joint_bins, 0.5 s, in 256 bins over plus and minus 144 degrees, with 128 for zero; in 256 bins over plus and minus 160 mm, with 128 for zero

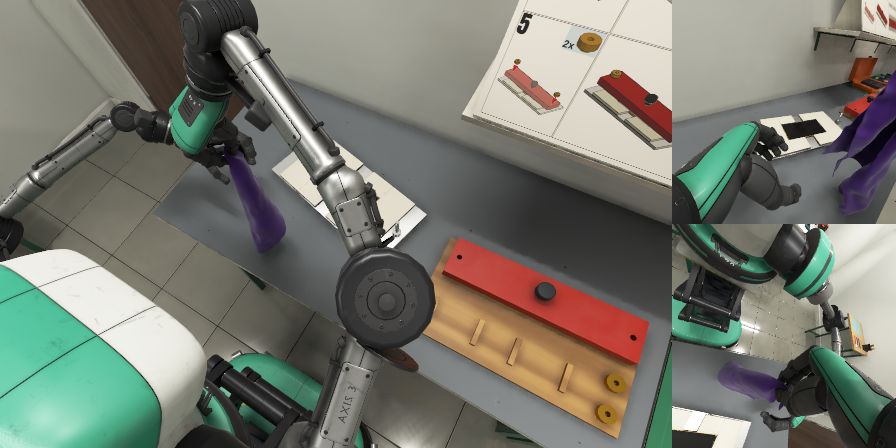R joints 125 0 -74 63 125 -98 -82, 449 128 309, 29 8 -95, -86 47 -22, 0, tips 16 43 123, 21 55 125, 4 52 125, -12 48 122, -28 51 109. L joints 37 76 -19 109 115 -55 12, 504 228 126, -20 -66 -72, -95 31 -1, 51, tips 15 -13 124, 21 -79 125, 4 -80 125, -13 -79 121, -27 -81 109. Torso joints 151. Base. Camera 250 -245 783, 33 31 -89, 52 -85 -10

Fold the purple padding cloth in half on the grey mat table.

128 129 127 126 126 130 133 0 128 128 128 128 128 128 128 128 128 128 128 128 128 128 128 119 129 131 130 135 137 127 108 127 126 128 128 130 129 129 131 128 128 128 128 128 128 128 128 128 128 128
